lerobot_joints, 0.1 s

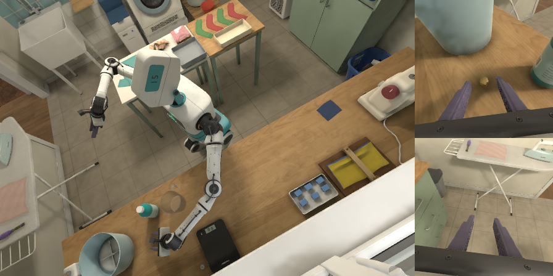R joints 134 61 -114 114 -107 79 -111, 553 -344 229, 67 -21 -71, -30 -95 0, 44. L joints 75 45 -62 44 104 -63 -52, 712 369 41, 53 -46 -71, -65 -76 0, 60. Torso joints 316. Base. Camera 275 678 1230, -16 -40 -90, -70 69 -18
{"right_j1.pos": 134.4, "right_j2.pos": 61.3, "right_j3.pos": -113.9, "right_j4.pos": 114.1, "right_j5.pos": -106.8, "right_j6.pos": 78.9, "right_j7.pos": -111.0, "right_grip.pos": 35, "left_j1.pos": 74.9, "left_j2.pos": 45.0, "left_j3.pos": -62.0, "left_j4.pos": 44.2, "left_j5.pos": 104.2, "left_j6.pos": -63.3, "left_j7.pos": -51.9, "left_grip.pos": 47, "t1.pos": 316.4, "forward.pos": 0.0, "left.pos": 0.0, "turn_left.pos": 0.0}

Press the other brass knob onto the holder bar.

{"right_j1.pos": 134.4, "right_j2.pos": 61.3, "right_j3.pos": -113.9, "right_j4.pos": 114.1, "right_j5.pos": -106.8, "right_j6.pos": 78.9, "right_j7.pos": -111.0, "right_grip.pos": 35, "left_j1.pos": 74.4, "left_j2.pos": 42.1, "left_j3.pos": -61.9, "left_j4.pos": 40.9, "left_j5.pos": 103.7, "left_j6.pos": -61.8, "left_j7.pos": -53.0, "left_grip.pos": 47, "t1.pos": 316.4, "forward.pos": -0.1, "left.pos": 0.0, "turn_left.pos": 0.0}
